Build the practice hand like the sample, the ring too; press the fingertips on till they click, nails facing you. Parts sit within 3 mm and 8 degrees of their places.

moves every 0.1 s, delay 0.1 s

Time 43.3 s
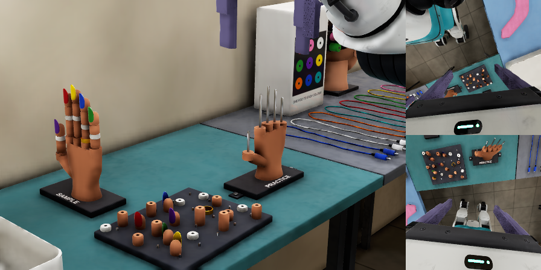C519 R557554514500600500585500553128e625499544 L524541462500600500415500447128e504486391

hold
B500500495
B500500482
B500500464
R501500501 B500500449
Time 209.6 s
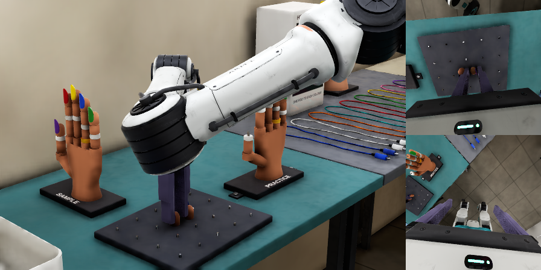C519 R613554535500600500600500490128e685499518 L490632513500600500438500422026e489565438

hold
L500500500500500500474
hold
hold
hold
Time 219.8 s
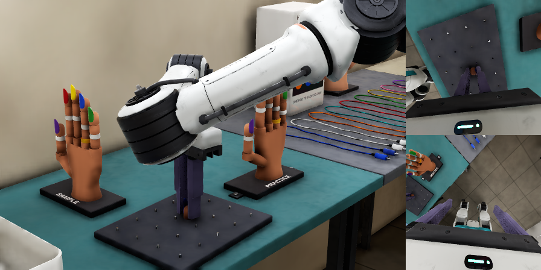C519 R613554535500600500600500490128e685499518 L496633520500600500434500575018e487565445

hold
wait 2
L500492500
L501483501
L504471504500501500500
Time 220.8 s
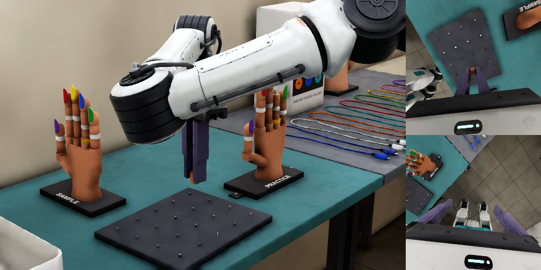C519 R613554535500600500600500490128e685499518 L500614524499600500448500585018e484560450

L516476520500536499500
L515479518500536499500
L514481517500536499500
L513482517501536499500
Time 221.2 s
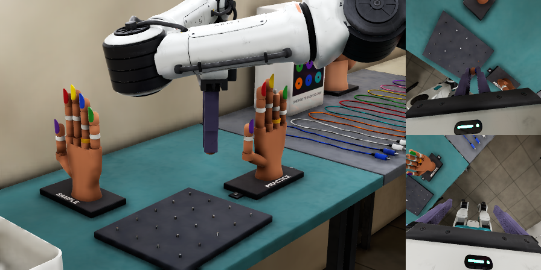C519 R613554535500600500600500490128e685499518 L507604533500600499500501600018e480547462

L513482517501536500500
L513483516500536500500
L512483515500536500500
L512483515500536499500
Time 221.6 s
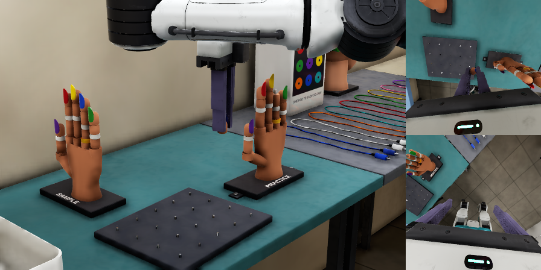C519 R613554535500600500600500490128e685499518 L512596540499600499552501586018e480534472

L512483515501537499500e505477516
L512483515501537499500e506478515
L512484515500536500500e507479516
L512483516500536500500
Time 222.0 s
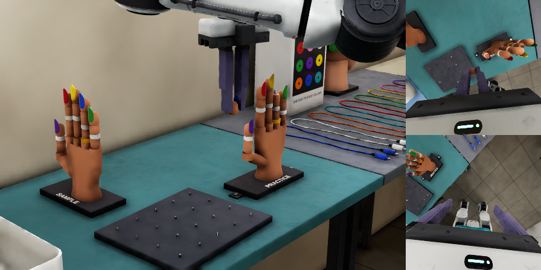C519 R613554535500600500600500490128e685499518 L518589546500600500589500546018e482522479

L513483516500536500500
L513482516501536500500
L513482516501536499500
L513481517500536499500
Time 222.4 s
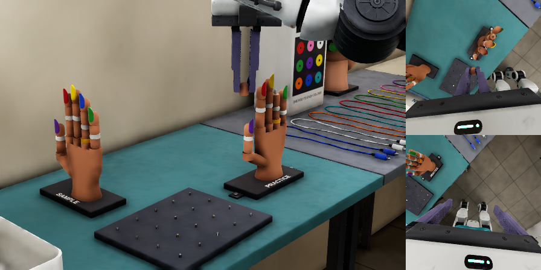C519 R613554535500600500600500490128e685499518 L524580554500600500599500486018e488511488

L515480519500536500500e514485520
L518481523500536500500e517485523
L521483527500535500500e521485527
L525488531501527500500
